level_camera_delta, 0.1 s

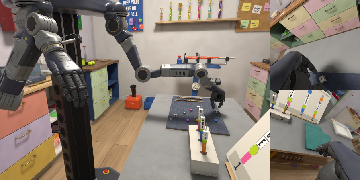R -188 162 500, 0 100 0, 75 0 -66, 96, tips 15 -12 123, 21 106 124, 4 106 125, -13 107 122, -28 104 102. L 454 367 917, 0 100 0, -96 0 -28, 12, tips 15 -28 124, 15 -66 125, 6 -44 74, -9 -41 66, -21 -39 59. Base. Camera 412, 0 28 96, 100 2 0

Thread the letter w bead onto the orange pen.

R500500500500500500500 L500501500500499500501t500500500i500500500m500500500r500500500l500500500 B500500500
